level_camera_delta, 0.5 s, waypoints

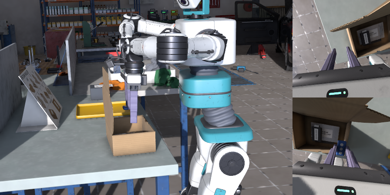R -87 415 1669, 0 100 1, -22 -1 98, 33. L -60 393 1392, -5 100 0, -3 0 100, 40. Base. Camera 1355, -1 22 97, 100 4 0

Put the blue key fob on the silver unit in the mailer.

R499515443499501500490 L500500500
